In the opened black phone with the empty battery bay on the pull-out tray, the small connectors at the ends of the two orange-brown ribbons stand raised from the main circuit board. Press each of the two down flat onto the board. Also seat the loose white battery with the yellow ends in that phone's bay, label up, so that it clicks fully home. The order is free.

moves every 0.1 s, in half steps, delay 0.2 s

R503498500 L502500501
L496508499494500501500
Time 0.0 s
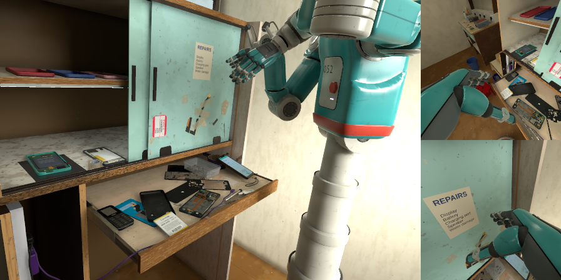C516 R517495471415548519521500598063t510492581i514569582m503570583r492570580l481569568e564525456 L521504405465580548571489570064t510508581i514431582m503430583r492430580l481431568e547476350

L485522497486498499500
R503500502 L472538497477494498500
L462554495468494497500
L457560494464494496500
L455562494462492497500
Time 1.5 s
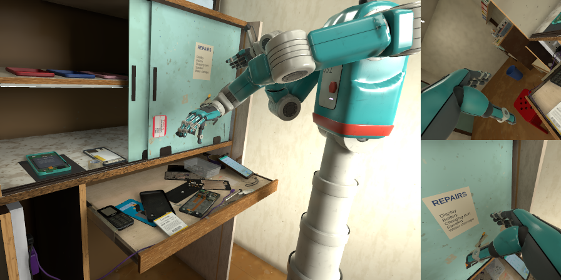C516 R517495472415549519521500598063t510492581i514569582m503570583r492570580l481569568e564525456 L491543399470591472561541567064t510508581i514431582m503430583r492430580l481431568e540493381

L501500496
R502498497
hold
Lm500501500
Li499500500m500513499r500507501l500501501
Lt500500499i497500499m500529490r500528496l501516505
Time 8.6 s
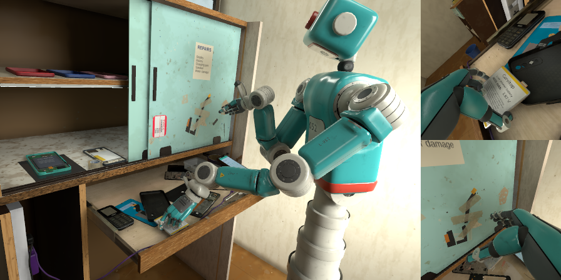C516 R515535471416552519521499598063t510492581i514569582m503570583r492570580l481569568e563564456 L484601396481595526568493573041t510504578i510436577m504471547r493474542l486474537e551553378

L506462505497508500500
L512466514494518501500
L517476525491528499500e499494487
L521488532488538499500
L522494538486544499500
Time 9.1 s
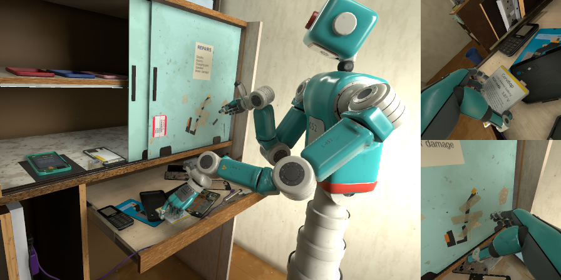C516 R515535471416552519521499598063t510492581i514569582m503570583r492570580l481569568e563564456 L485594398483595525572495569040t510503577i510436576m504471545r493474540l486474536e551554374

L524498545484550501500
L529498548483556500500
L531498549483558500500
L528498550483558500500
L528498550481556499500
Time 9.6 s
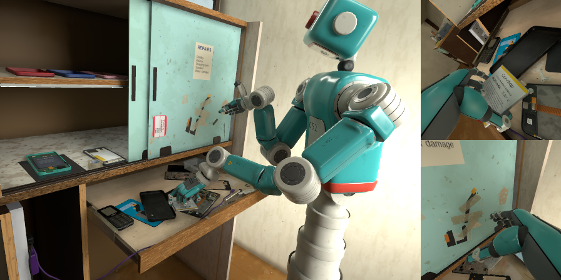C516 R515535471416552519521499598063t510492581i514569582m503570583r492570580l481569568e563564456 L491592408492598517594502533040t510503577i510436576m504471545r493474540l486474536e552554373

L530498551480556500500
L531500549483558500500e485486511
L528504547483554500500e483486513
L521514535487540501500e490492517
L515522521493526500500
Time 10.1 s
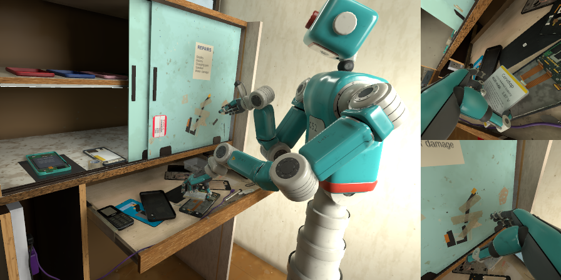C516 R515535471416552519521499598063t510492581i514569582m503570583r492570580l481569568e563564456 L499593422498600502598502479040t510503577i510436576m504471545r493474540l486474536e550552374

L509514509
hold
L503498500500500500500
hold
L501500498501500498500
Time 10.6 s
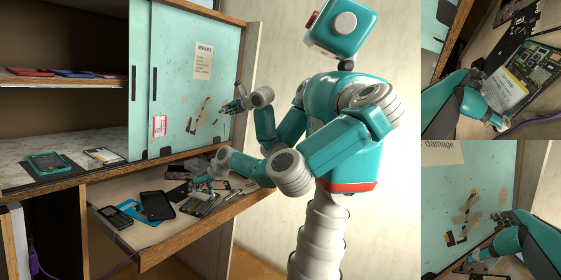C516 R515535471416552519521499598063t510492581i514569582m503570583r492570580l481569568e563564456 L502596427498600496591500459040t510503577i510436576m504471545r493474540l486474536e549551377

L500506497508500496500
L498514496514500495500
L500518497511500495500
L501518498507500497500
L501512498
